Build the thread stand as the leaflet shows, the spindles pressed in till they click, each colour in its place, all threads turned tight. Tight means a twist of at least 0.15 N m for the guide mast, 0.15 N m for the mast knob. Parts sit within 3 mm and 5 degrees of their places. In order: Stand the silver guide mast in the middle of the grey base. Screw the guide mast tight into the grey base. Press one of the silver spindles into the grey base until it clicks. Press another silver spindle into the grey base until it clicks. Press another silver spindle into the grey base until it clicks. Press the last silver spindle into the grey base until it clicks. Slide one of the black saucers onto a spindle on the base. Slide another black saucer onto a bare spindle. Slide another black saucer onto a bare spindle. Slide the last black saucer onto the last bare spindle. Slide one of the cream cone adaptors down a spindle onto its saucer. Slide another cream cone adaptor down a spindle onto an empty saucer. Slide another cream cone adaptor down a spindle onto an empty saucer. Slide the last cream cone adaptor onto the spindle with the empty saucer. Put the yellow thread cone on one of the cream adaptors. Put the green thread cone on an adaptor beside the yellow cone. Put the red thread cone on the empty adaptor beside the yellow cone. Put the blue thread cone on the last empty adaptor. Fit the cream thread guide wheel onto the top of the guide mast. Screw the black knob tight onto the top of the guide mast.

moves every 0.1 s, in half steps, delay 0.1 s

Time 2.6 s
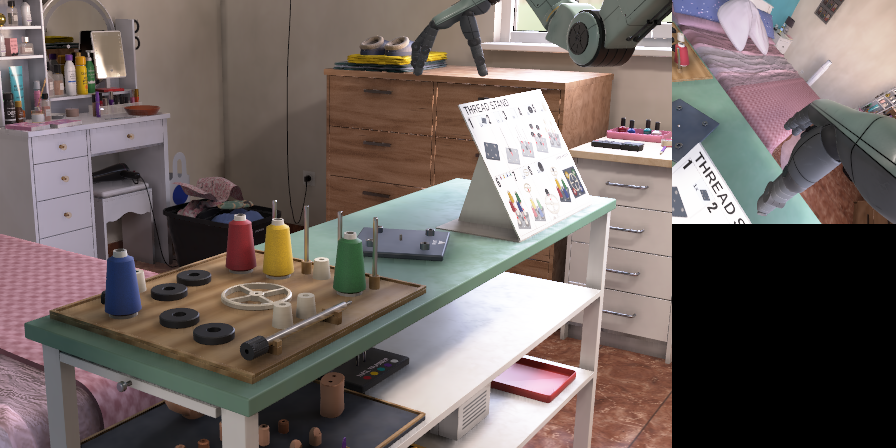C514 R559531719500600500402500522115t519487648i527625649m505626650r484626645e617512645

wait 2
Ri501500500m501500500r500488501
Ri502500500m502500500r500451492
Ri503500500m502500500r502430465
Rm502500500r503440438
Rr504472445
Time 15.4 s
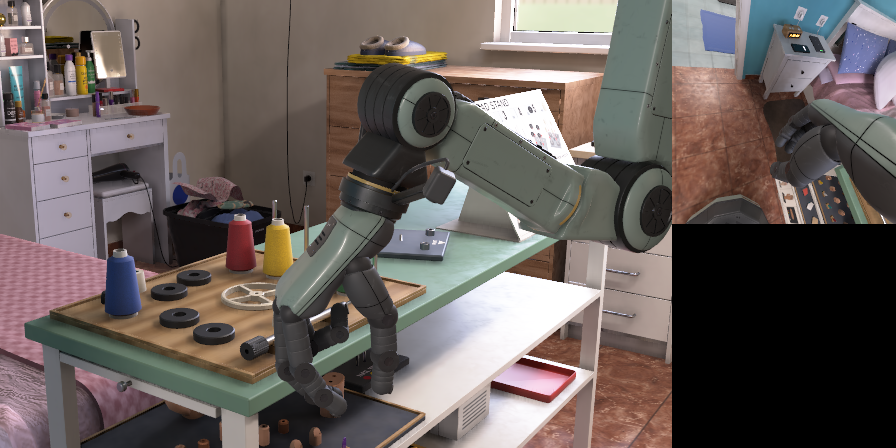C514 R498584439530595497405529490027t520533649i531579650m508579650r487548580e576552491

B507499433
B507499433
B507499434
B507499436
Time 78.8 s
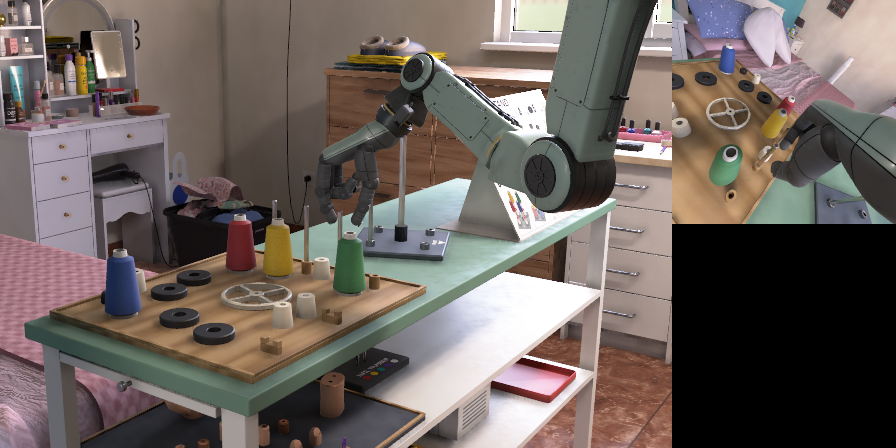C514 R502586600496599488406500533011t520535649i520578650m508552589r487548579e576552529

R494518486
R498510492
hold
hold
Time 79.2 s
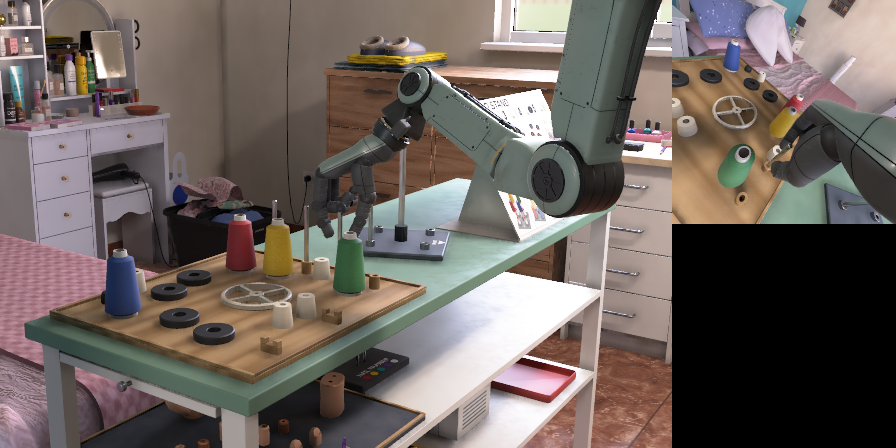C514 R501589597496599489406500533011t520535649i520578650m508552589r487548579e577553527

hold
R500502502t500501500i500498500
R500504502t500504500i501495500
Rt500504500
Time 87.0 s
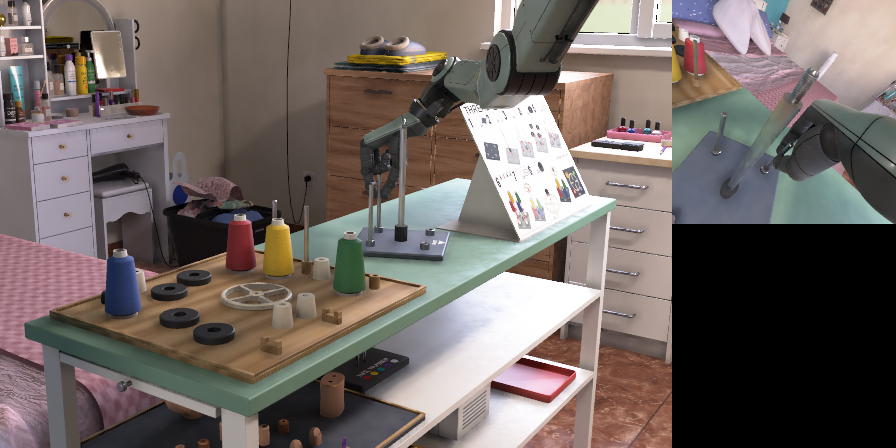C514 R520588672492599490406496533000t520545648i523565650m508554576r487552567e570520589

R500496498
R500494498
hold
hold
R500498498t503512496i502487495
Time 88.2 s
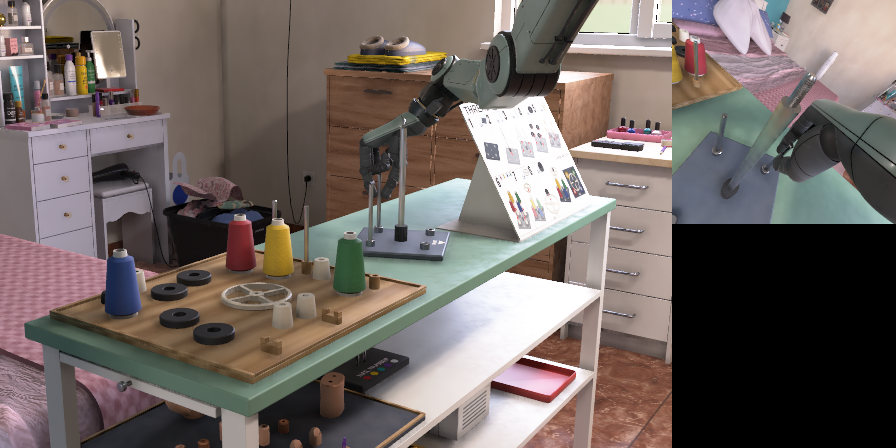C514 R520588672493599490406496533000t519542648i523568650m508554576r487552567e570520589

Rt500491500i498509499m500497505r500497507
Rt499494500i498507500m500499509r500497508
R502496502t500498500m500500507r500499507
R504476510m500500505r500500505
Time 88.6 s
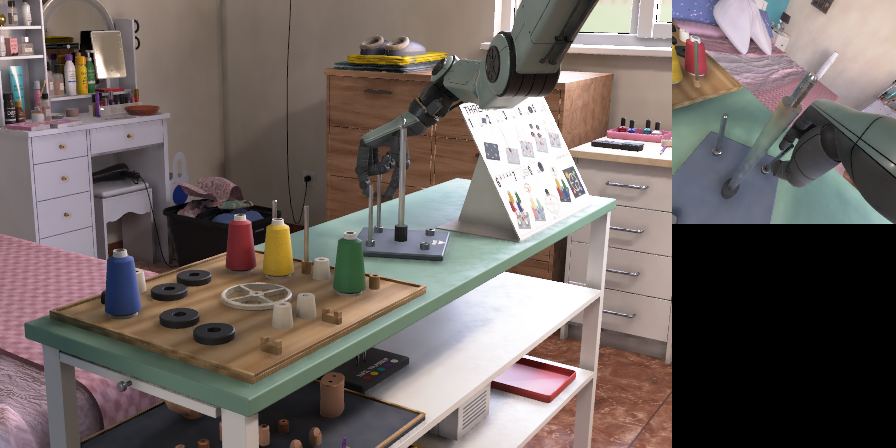C514 R520588672493599490406496533011t519534648i521578650m508552583r487549575e570520589

R504452518500502500500m500499504r500500504
R498432518500508498500m500500503
R484426510500512496500
R462438491500518494500m499501502
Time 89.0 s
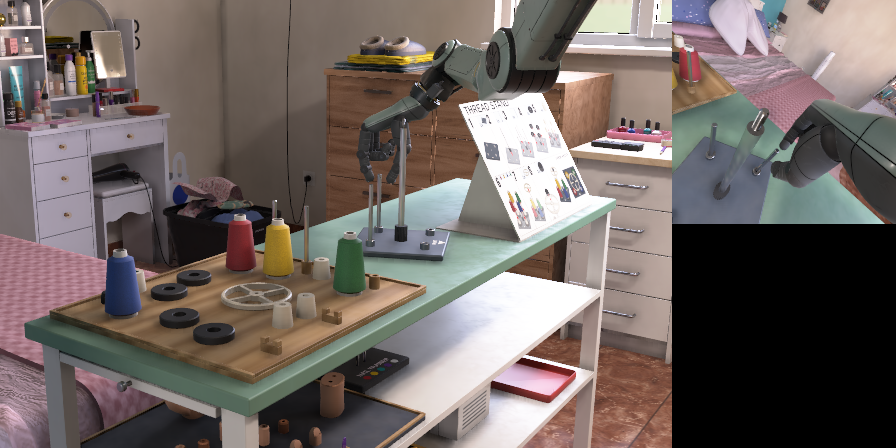C514 R520576676493599491407497537011t520535648i521578650m508552588r487549579e570519590

R446454471498522494500
R443470453498524496500
R449484439500526496500
R457496427500526498500
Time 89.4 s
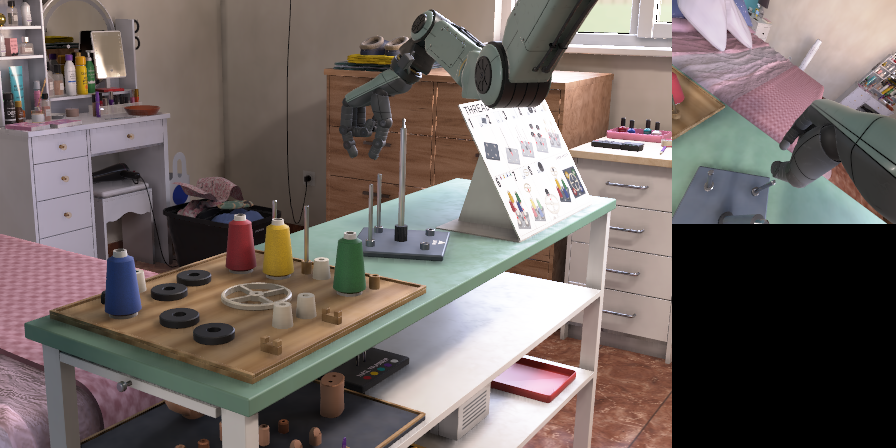C514 R508567666495600491416501555011t520535648i521578650m508552589r487549580e564529579

R465502416500526500500
R473508406500526500500
R477512398500526500500
R481514396500526500500
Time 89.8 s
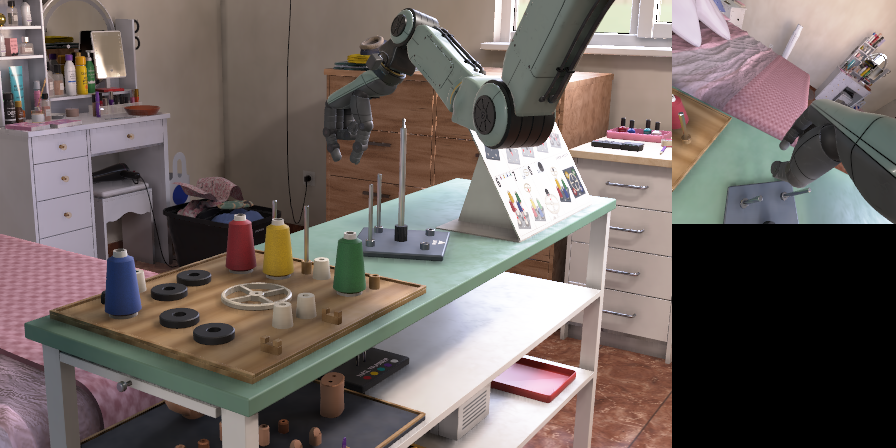C514 R502567649494600493428500569011t520535648i521578650m508552589r487549580e564541559

R483516398498524500500
R483520404498522502500
R485522412498518502500
R485524422498516502500
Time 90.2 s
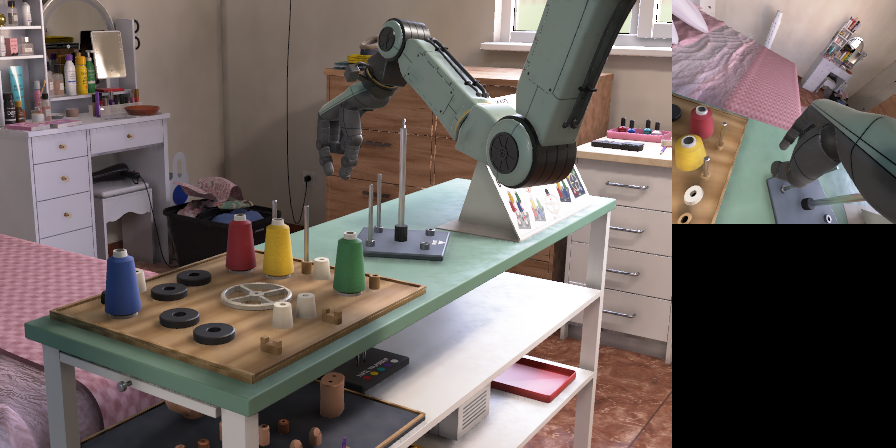C514 R498571627491599495442499581011t520535648i521578650m508552589r487549580e568549540

R483526436498512502500
R483528450498506500500
R484528466496502500500
R484526478
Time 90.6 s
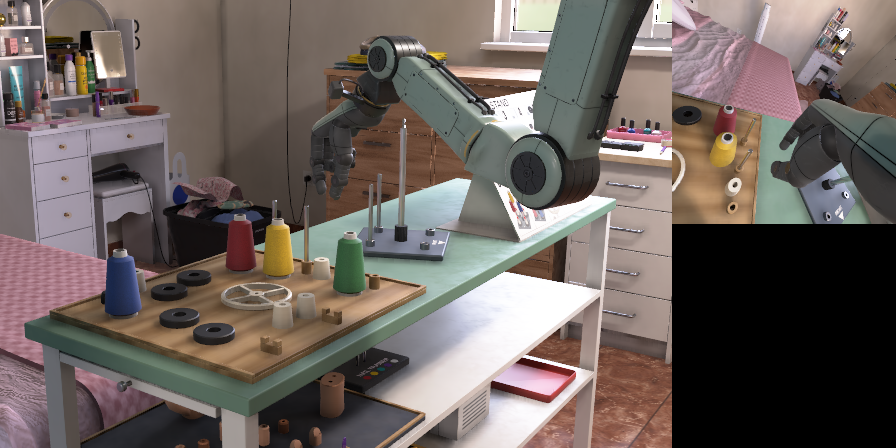C514 R494576614490599495448499586011t520535648i521578650m508552589r487549580e571552531

R490516490
R496504496500500500500
R500500498
hold
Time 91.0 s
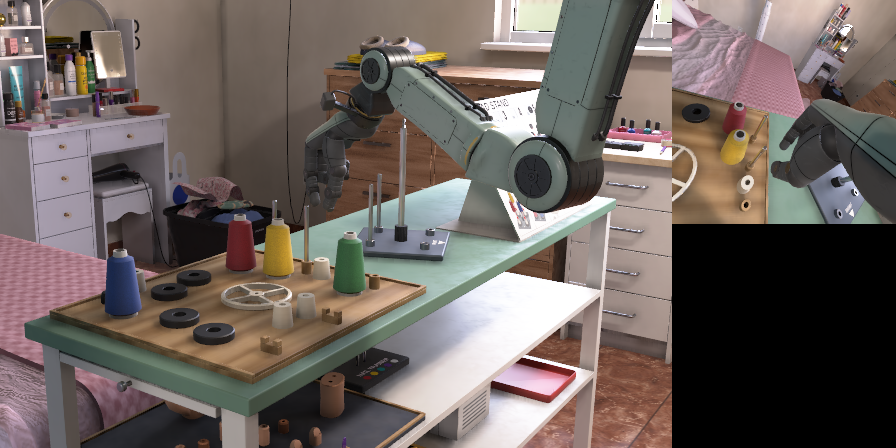C514 R492579612490599494449500586011t520535648i521578650m508552589r487549580e571552530

R500502500
R490516496
R482530492
R478534490
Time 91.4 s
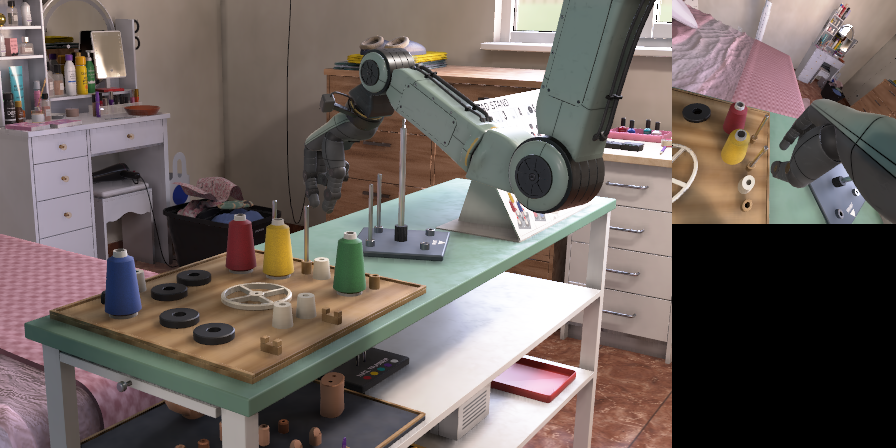C514 R491582611490599494449500586011t520535648i521578650m508552589r487549580e571552530

R480532488
R482526488
R488518490
R494508494
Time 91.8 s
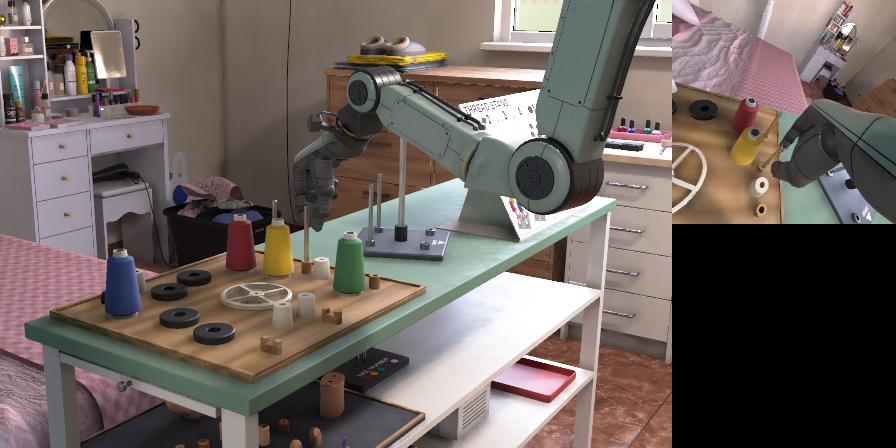C514 R487588609490599494449500586011t520535648i521578650m508552589r487549580e570552529

hold
hold
R498502500i500498500
R498504500t500504500i501495500
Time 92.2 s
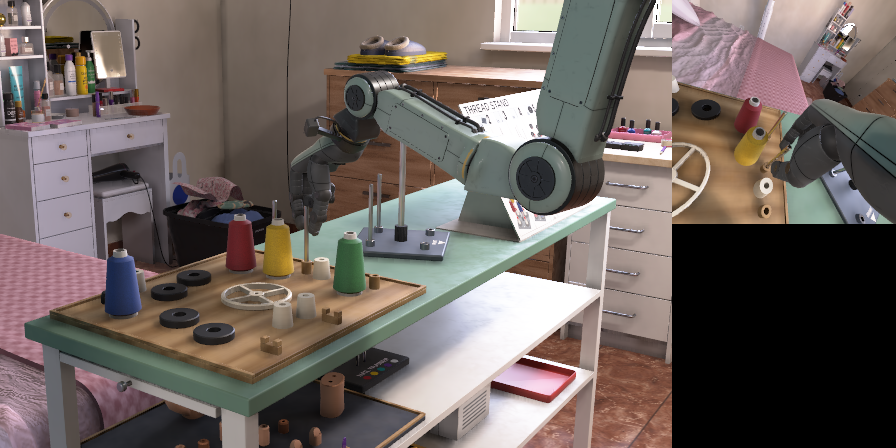C514 R486589608490599494449500586011t520535648i521578650m508552589r487549580e570552529

R500504500
Ri500495500
Rt500503500i500495500
Rt499503500i500495500
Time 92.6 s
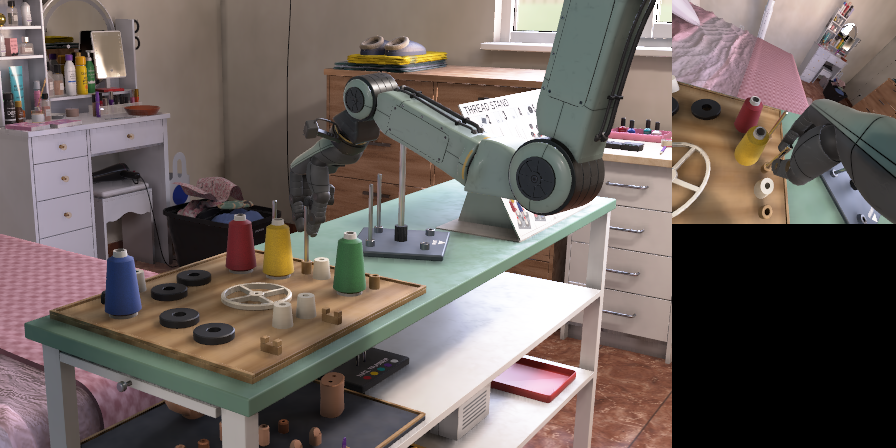C514 R486590608490599494449500586004t520539648i521572650m508552589r487549580e571552529

Rt500503500i501494500
Rt500503500i501495500
Rt500504500i501494500
Rt500501500i500496500
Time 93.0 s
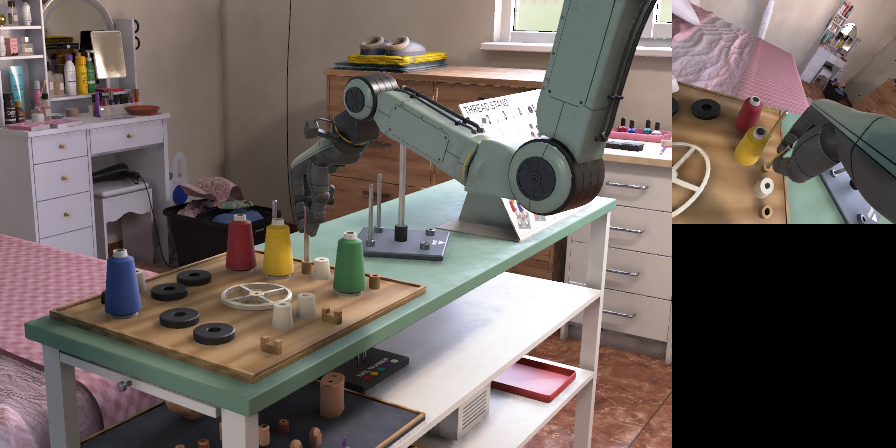C514 R486590608490599494449500586000t520542649i522566651m507552589r487549580e571552529

Rt500504499i500494498m500500499r500500499
Rt501509497i502490496m501500496r500500496
Rt502514495i503487494
Rm500500496r500500496
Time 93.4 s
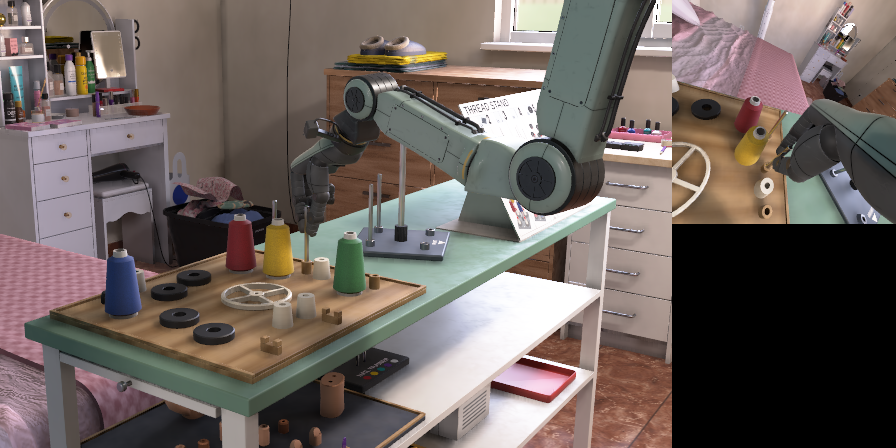C514 R486590608490599494449500586000t520543648i523564650m508552586r487549576e571552529

R500496500t501514496i502486495m500500496r500500497
R500478500m500500496r500500497
R502458502m500500496r500500497
R512448510502502502500t502513496m500500496r500501497
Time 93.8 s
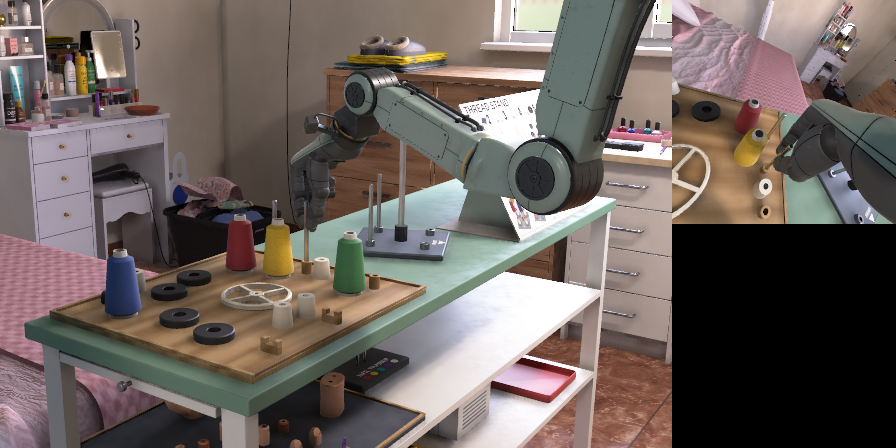C514 R486585608490599494449500586000t519544648i523565651m508552581r487549573e570552529

R528444518502506502500
R552450531502508502500m500500497r500501497
R573462545502510502500
R587476551502514502500t503513496m500501498r500501498
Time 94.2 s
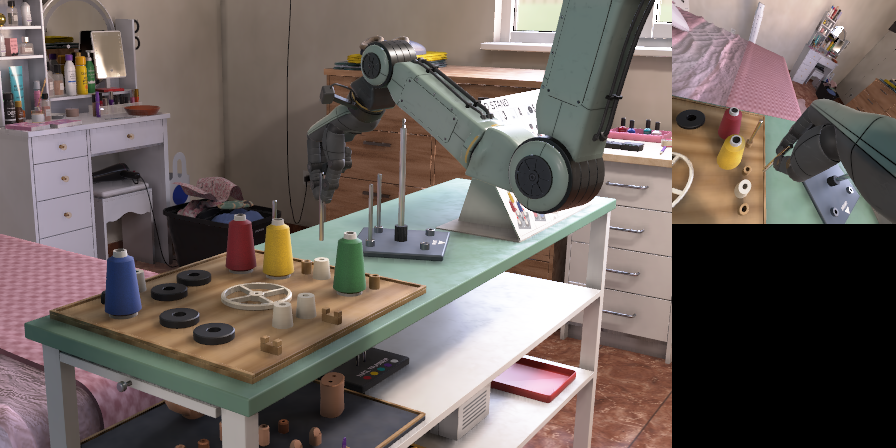C514 R497574615487599497454497589000t519544648i523565651m508553578r487550569e572552530

R591484553502514500500
R593490553502514500500m500501498r500502499
R593496553502514500500
R591500551502514498500
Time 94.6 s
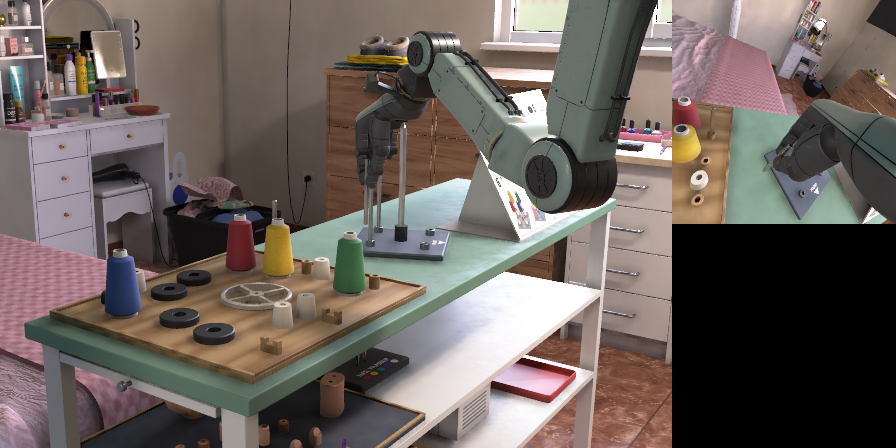C514 R520572629486599500465495594000t520543648i523565651m508554575r487552568e576552531

R587506551502514498500
R577512547502514498500
R567518541500512498500
R552526533500510498500
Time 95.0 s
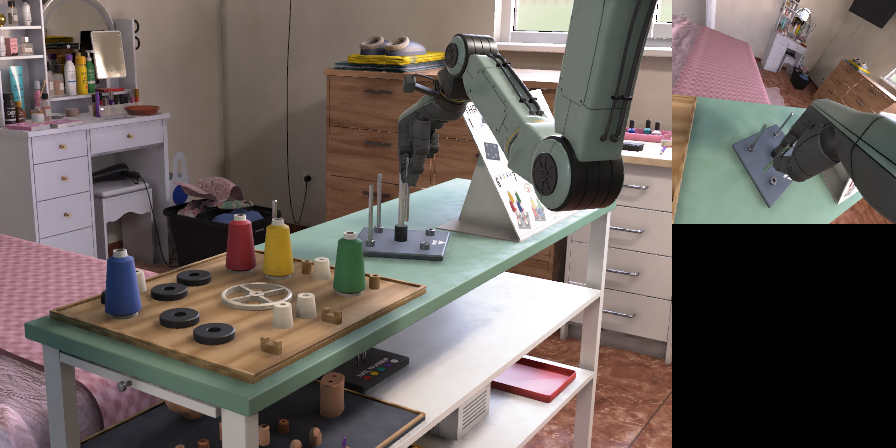C514 R537575639486599501474495596000t520543648i523565651m508554575r487552568e579552533

R540530527500508498500
R522534514
R506534504
R498522498
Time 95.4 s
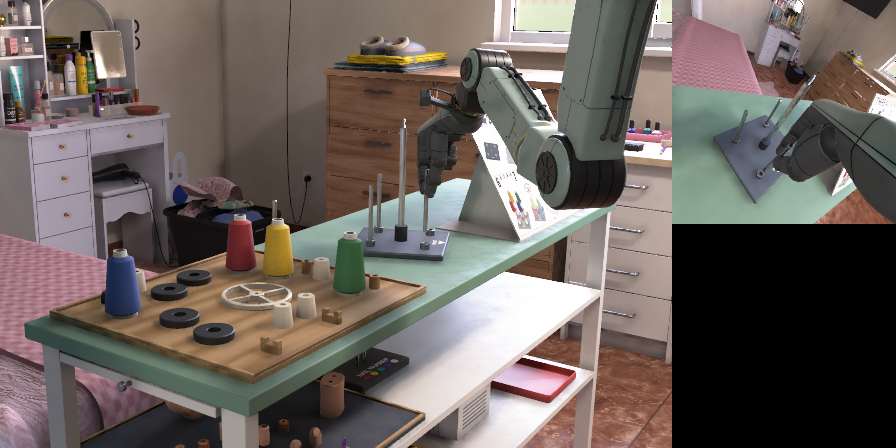C514 R541582642487599501476496597000t520543648i523565651m508554575r487552568e580552533

R498506498
hold
hold
R500502500
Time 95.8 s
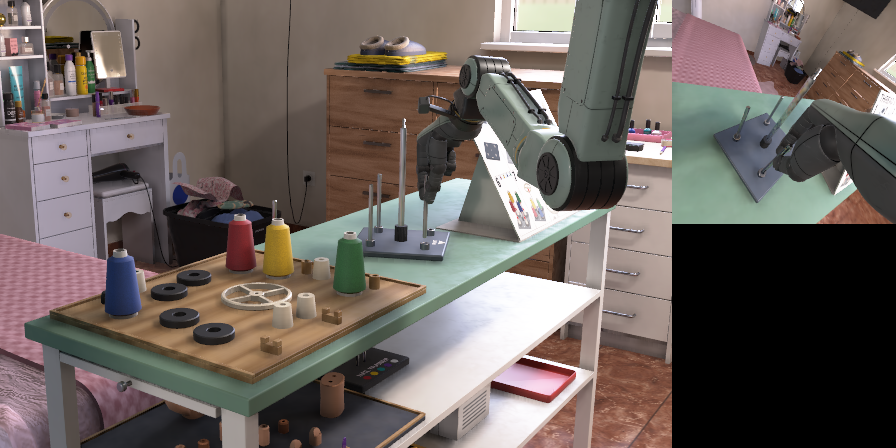C514 R541583641487599501476496597000t520543648i523565651m508554575r487552568e580552532

R500504500
R500504502
R500504502
R500506500
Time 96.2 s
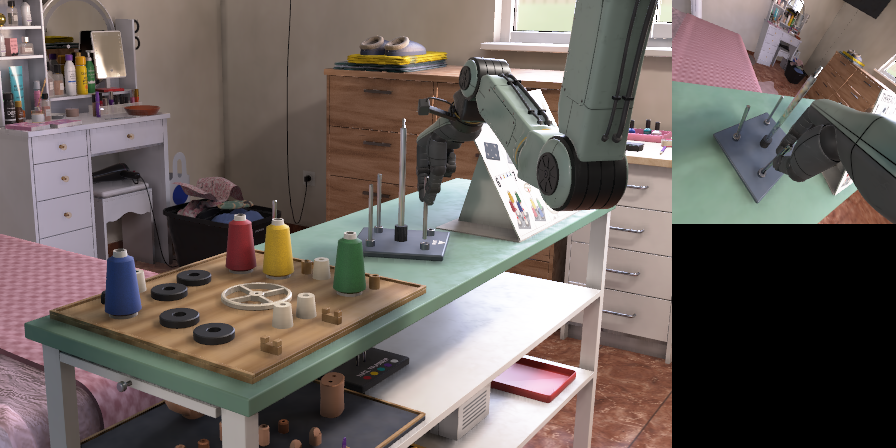C514 R541584642487599501476496597000t520543648i523565651m508554575r487552568e580552532

R502506500
R500504500
hold
hold
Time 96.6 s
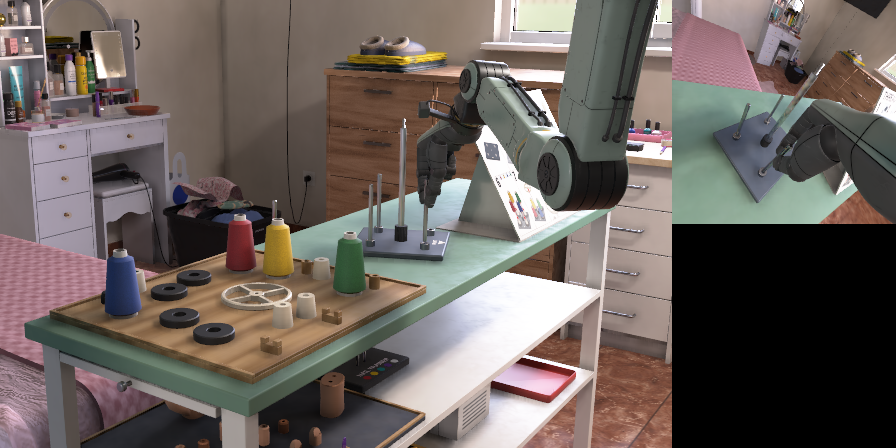C514 R541585642487599501476496597000t520543648i523565651m508554575r487552568e580552532

hold
R500502500
R502506500
R502508500
R500508498
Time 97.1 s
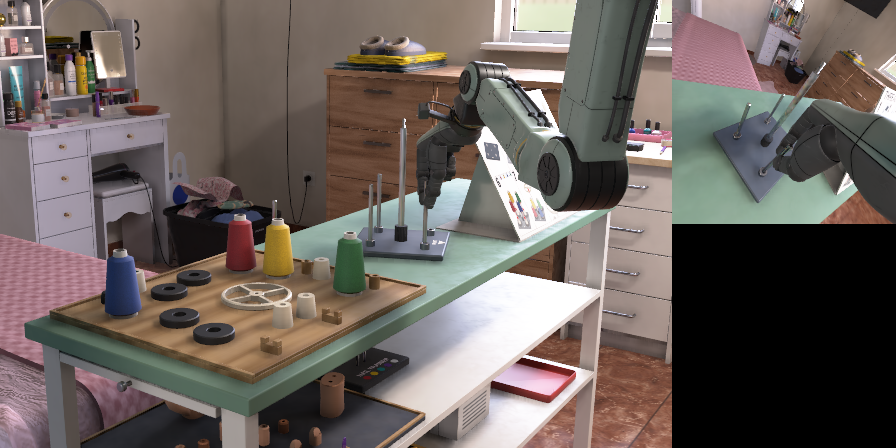C514 R541586642487599501477496597000t520543648i523565651m508554575r487552568e580552532

Rt504513496
hold
hold
R500502500t503516494i502483493
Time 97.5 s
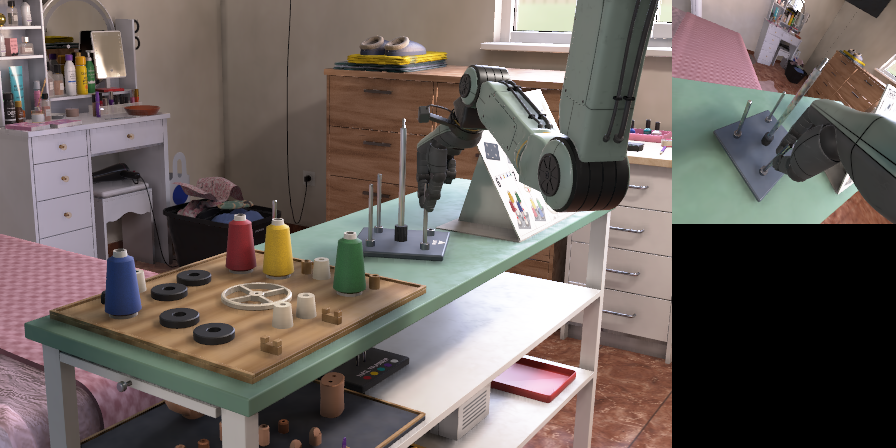C514 R541586641487599501477496597000t521543648i523564651m508554575r487552568e580552531

R500506502t503517494i503482493
R500506500i503482493
R500506500
R500508500
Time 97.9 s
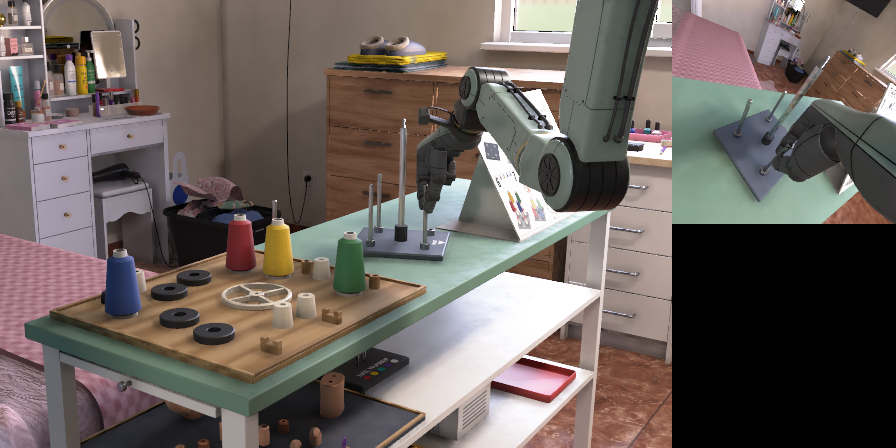C514 R541588642487599501477496597000t521544648i523564651m508554575r487552568e580552531

R500510498
R502514496
R502518496
R500520498
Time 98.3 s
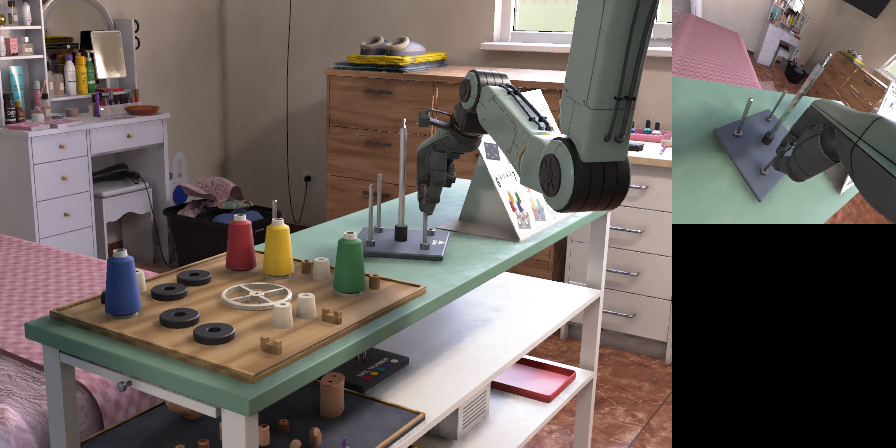C514 R541588642487599502477495597000t521544648i523564650m508554575r487552568e580552531

R500522498
hold
hold
R500512498
R500506498
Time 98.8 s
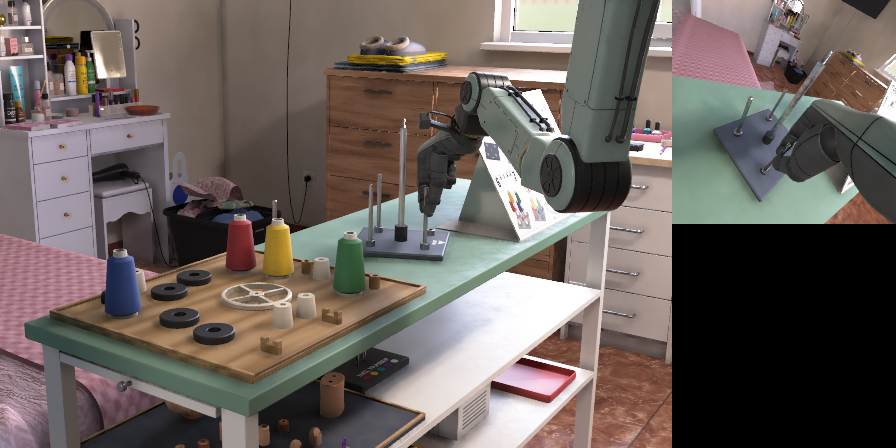C514 R541589642487599502477495597000t521544648i523564650m508554575r487552568e580552531

R498500500
R498494500
hold
R500496500
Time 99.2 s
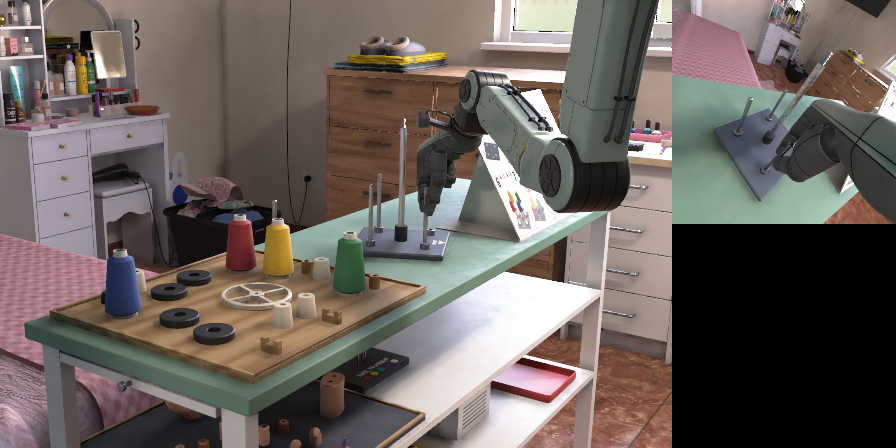C514 R541588642487599501477496597000t521543648i522564650m508554575r487552568e580552531

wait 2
R500498500t501509498i501491497
R500500500t500501500i500500501
Rt500499500i500501500
R500502500
Rt500500499i500501499
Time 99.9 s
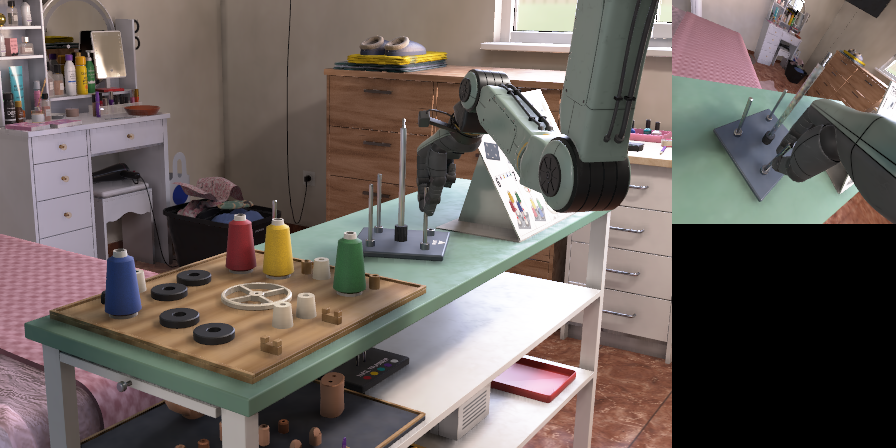C514 R541588642487599502476495597000t520541649i522566651m508554575r487552568e580552531

Rt501499500
Rt500495500i499505500m500500501r500500501
Rt500491500i499511500m500500502r500498505
Rt499491500i498511500m500499508r500499506
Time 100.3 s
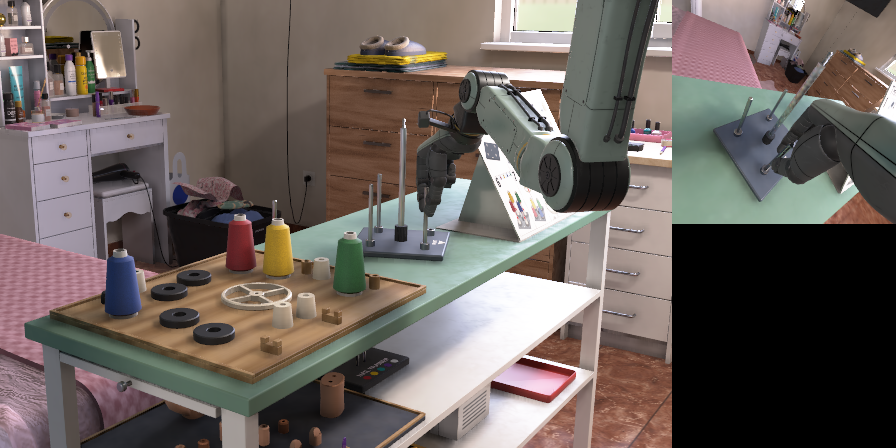C514 R541589642487599501477496597006t520537648i522571650m508554576r487551569e580552531

Rt499496500i499507500m500497508r500499506
R502496500m500499509r500499506
R510474502t500502500m500501505r500498505
R516450504502500500500t500502500m500502504r500498504
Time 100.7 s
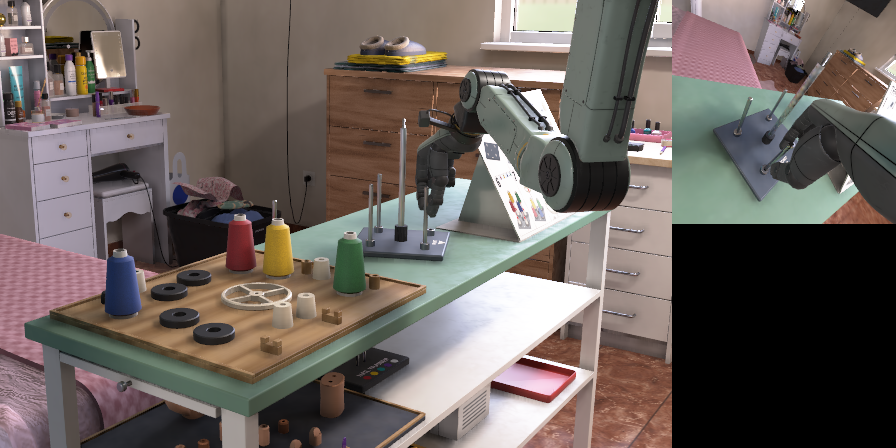C514 R542585642487599502477495597013t520533648i521578650m508552587r487549578e580552532

R512432498506494500500m500500503
R502422488508488500500m500500502
R470432470508478500500
R437452459506468498500
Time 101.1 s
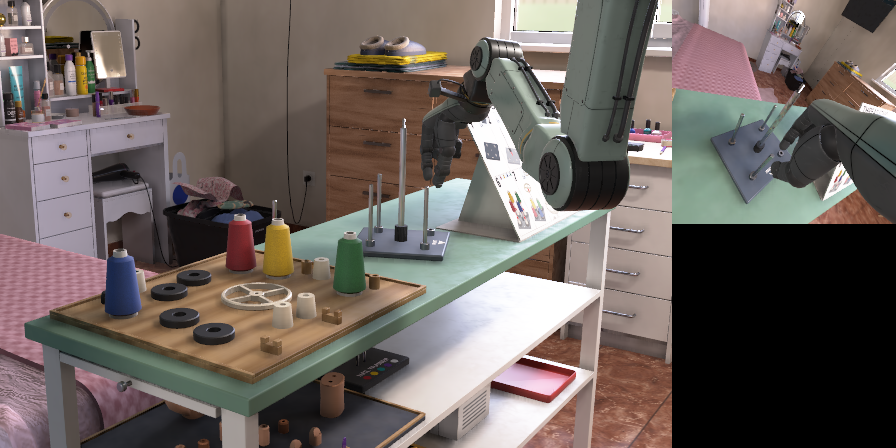C514 R539569638487599506464489593012t520534648i521578650m508553589r487548579e580552532

R415472459502464498500
R404488467500462498500
R396498479498462498500
R394504487496464498500
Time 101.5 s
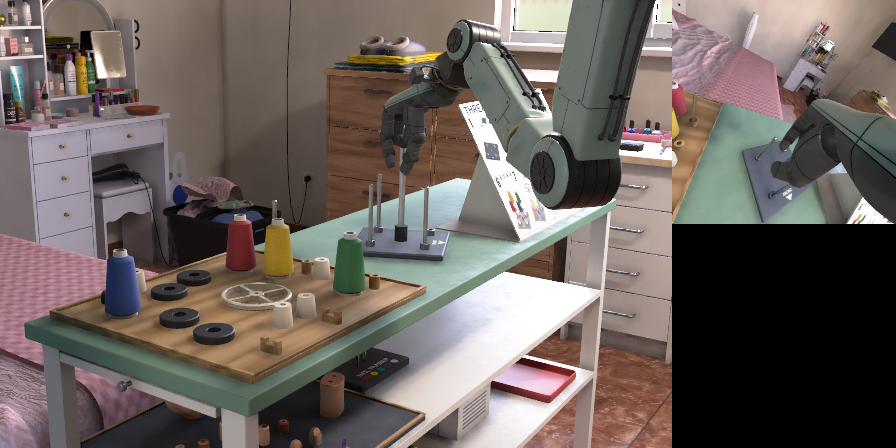C514 R521567632488599504442490581012t520534648i521578650m508553589r487548579e576551536

R392508493494464496500
R392510497494462498500
R394512499494464498500
R398516499494468498500
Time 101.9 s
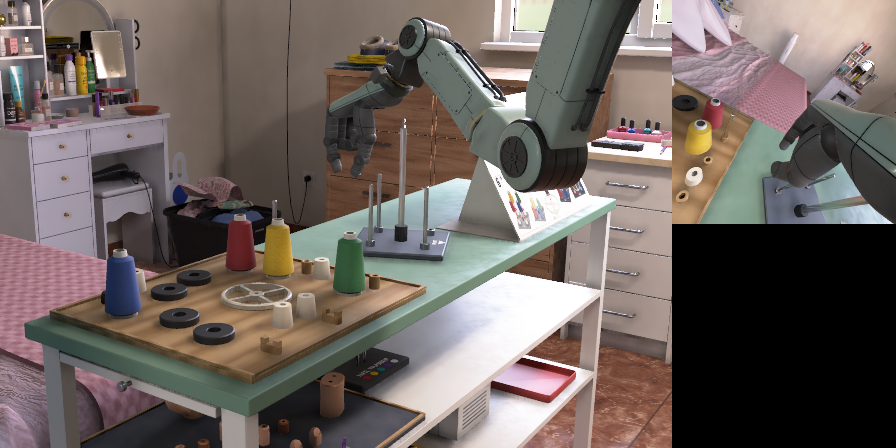C514 R497569631491600497422495563012t520534648i521578650m508553589r487548579e567547548

R408520495494470500500
R420524491496474500500
R436526487496480500500
R450528483496486500500
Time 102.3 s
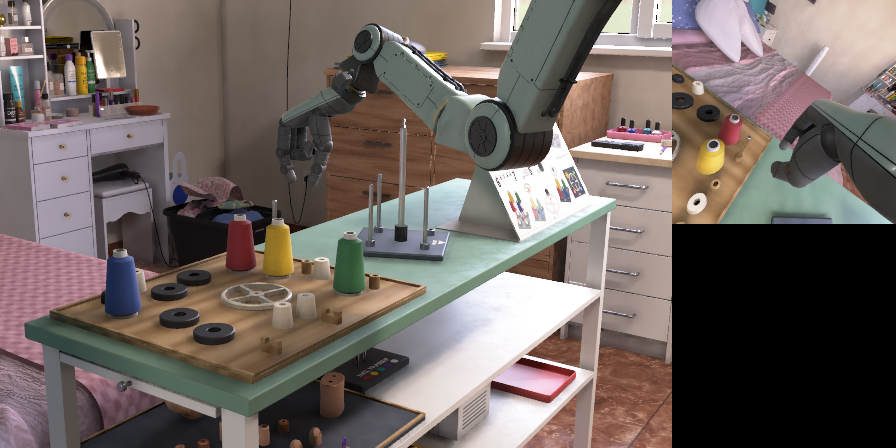C514 R480574629494599491411499546012t520534648i521578650m508553589r487548579e558542555

R466530482498492500500
R480528482498496500500
R492516488
hold
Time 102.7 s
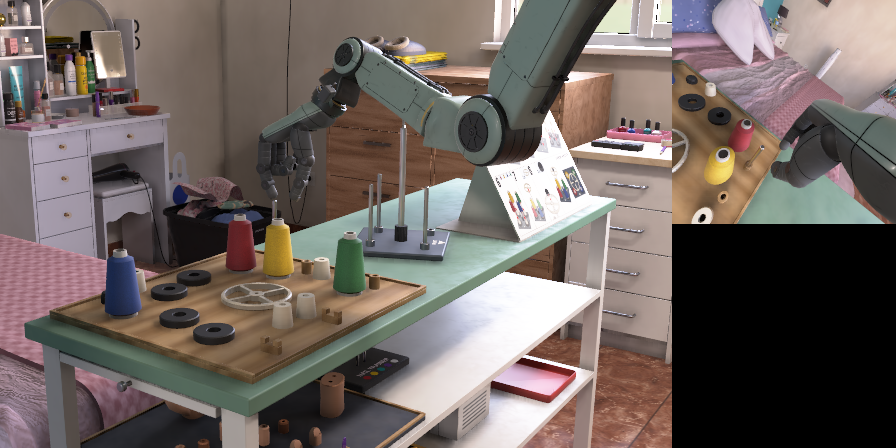C514 R475579625495599489409500542012t520534648i521578650m508553589r487548579e556541555

hold
hold
R494518488
R488534476
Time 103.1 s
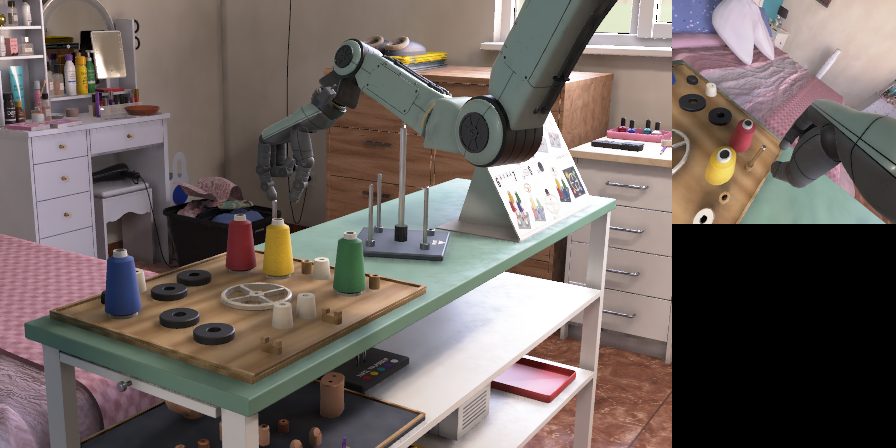C514 R474581624495599489409500542012t520534648i521578650m508553589r487548579e556542554

R488536474
R490530478
R492526480
R494518484
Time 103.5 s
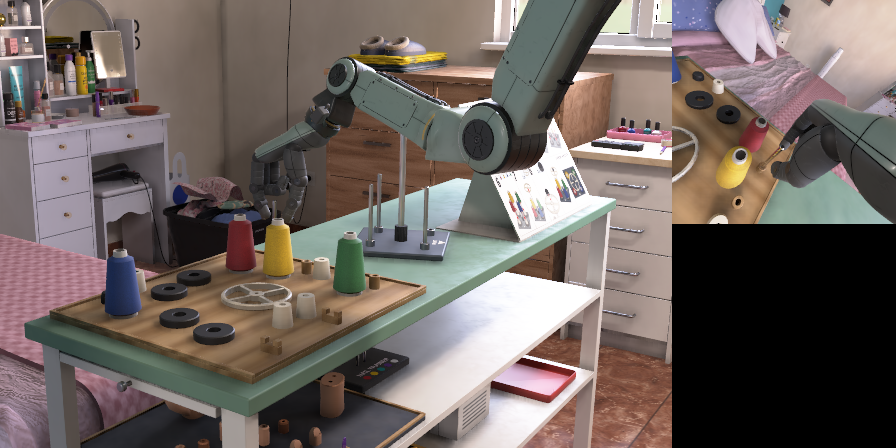C514 R472588619495599489409500542012t520534648i521578650m508553589r487548579e557543550

hold
R500502498
hold
R500500500
Rt500501500i500498500
R500502500t500504500i500495500
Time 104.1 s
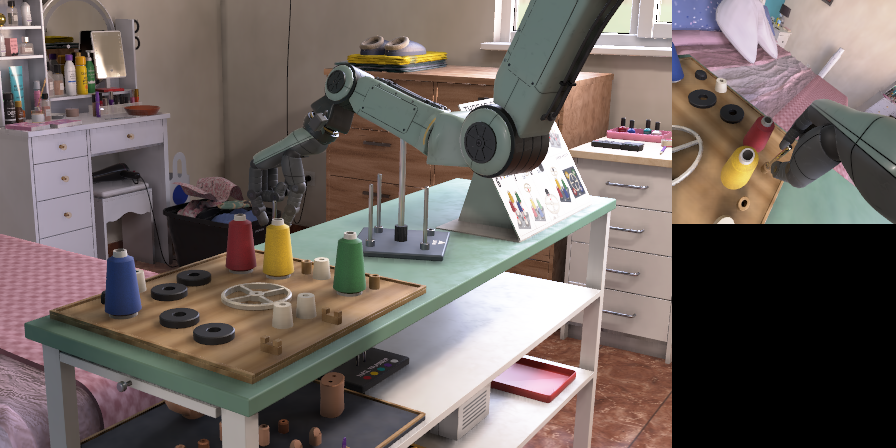C514 R471589618495599489409500542012t520534648i521578650m508553589r487548579e557544549

Ri500494500
R500502500t500504500i501494500
Rt500503500i501494500
Rt500503500i501494500
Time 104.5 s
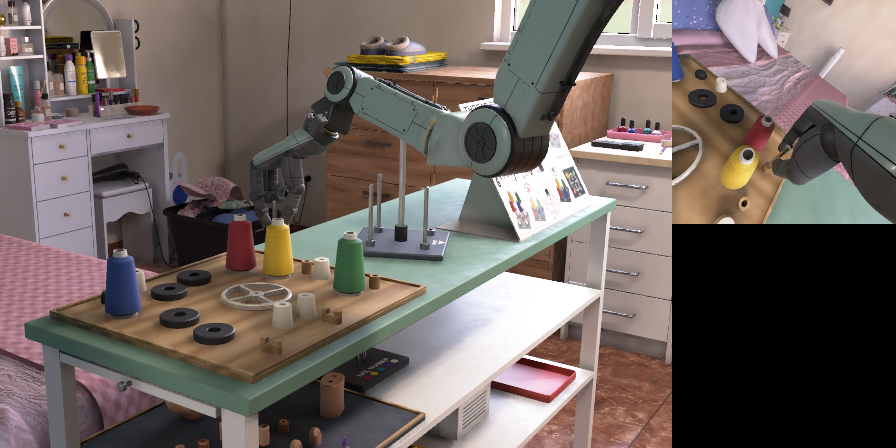C514 R471590618495599489409500542003t520539648i522570650m508553589r487548579e557544549

Rt500503500i501494500
Rt500504500i501494500
hold
Rt500502499i500496498
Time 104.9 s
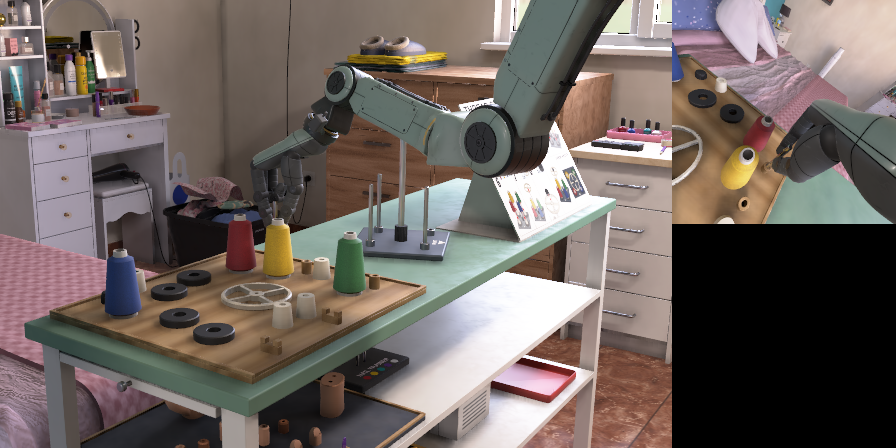C514 R471589618495599489409500542000t520542649i522565651m508553589r487548579e557544549

Rt500507497i501491496m500500498r500500498
Rt501513496i502487495m500500496r500500496
Rt501514496i502487495
Rt502513496m500500496r500500496
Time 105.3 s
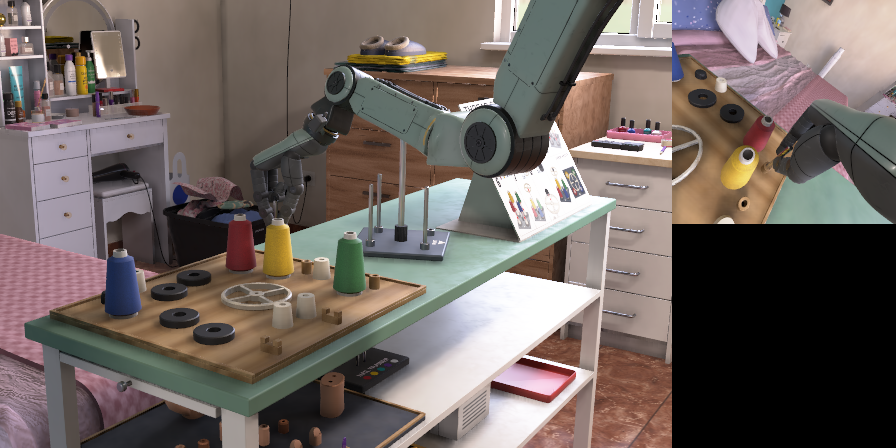C514 R471590618495599489409500542000t519543648i522564650m508553586r487548576e557544549

Rm500500496r500500497
R500496500i502487495m500500496r500500497
R500480500m500500496r500501497
R502460500
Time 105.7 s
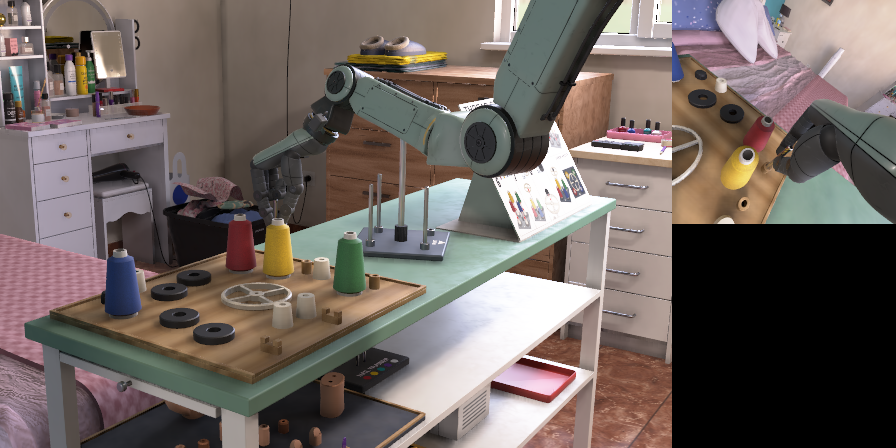C514 R471586618495599489409500542000t519543648i522564650m508553580r487549571e557544549

R512448502500502500500m500500496r500501497
R526442506500508498500
R552448509498516496500m500501497r500501498
R578460513498524494500
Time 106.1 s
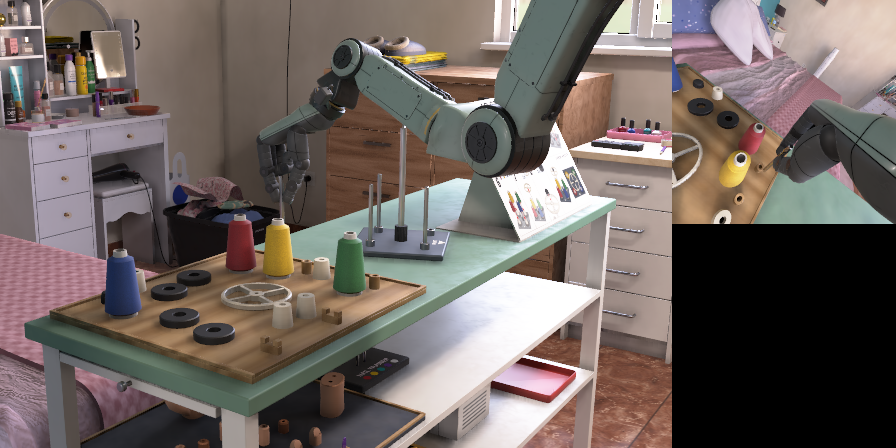C514 R478576619495599489413501548000t519543648i522564650m508553577r487550569e559544549

R592470515496530492500r500502499
R600476517496532490500
R602484517496534488500
R602488515498534488500
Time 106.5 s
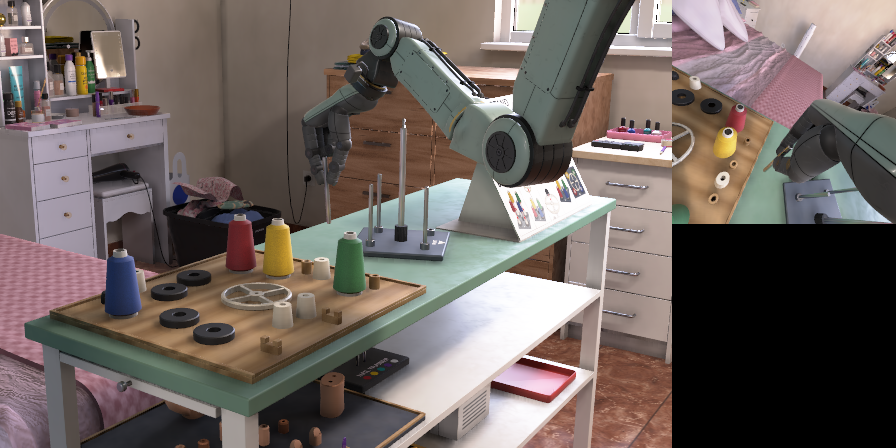C514 R499570623498599488427507568000t519543648i522564650m508554576r487552568e566547545

R602490517498534488500
R602490517498534488500
R600490519498534488500
R598494521498536490500
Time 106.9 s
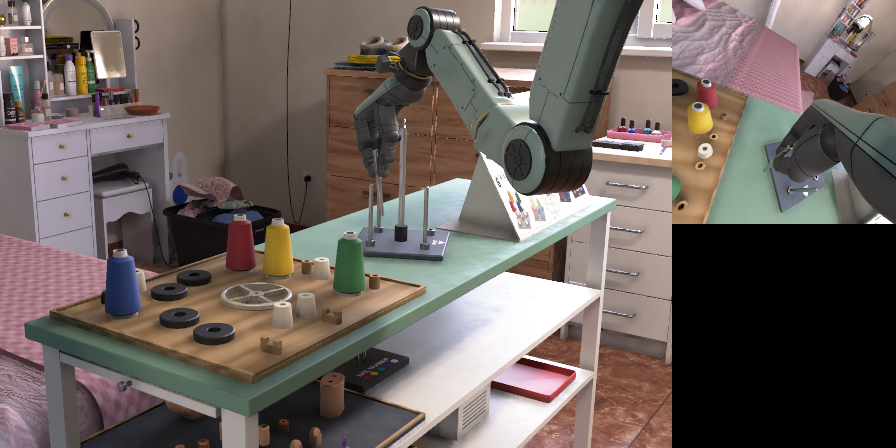C514 R522568626502599487448512585000t519543648i522564650m508554576r487552568e572549542

R592496525500536490500
R588496527502536490500
R582498535504536494500
R573502545506534496500
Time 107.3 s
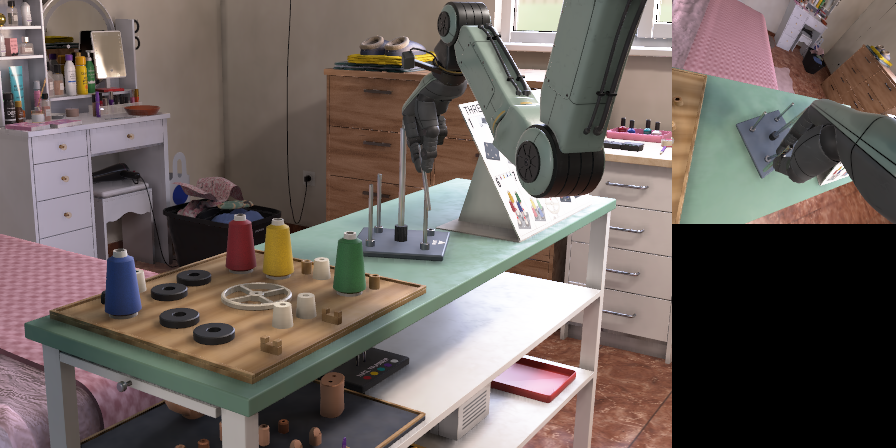C514 R542567633502599487474513596000t519543648i522564650m508554576r487552568e575550542

R557506561508534498500
R537512574510534502500
R515518582514532506500
R499522586516528508500
